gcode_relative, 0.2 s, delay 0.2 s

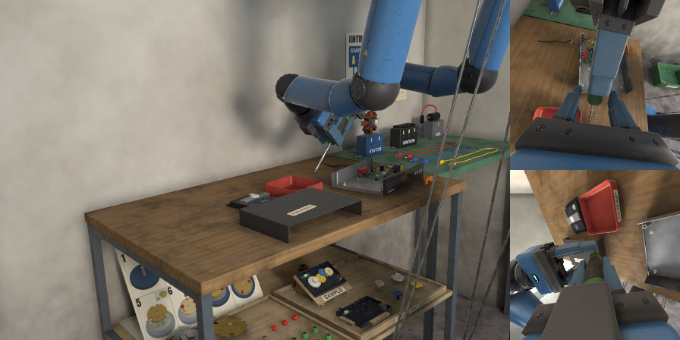R 490 -36 185, 0 66 -75, -1 -75 -66, 30. L 491 -12 164, 0 -71 -71, -100 0 0, 50. Base. Camera -465 1035 427, 76 -61 -24, -63 -77 -4

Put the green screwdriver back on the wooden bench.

T1 G91 G1 X-0.3 Y-0.5 Z-0.3 A0.0 B0.0 C0.0 S51.9
T2 G91 G1 X0.0 Y0.2 Z0.4 A0.0 B0.0 C0.0 S0.5
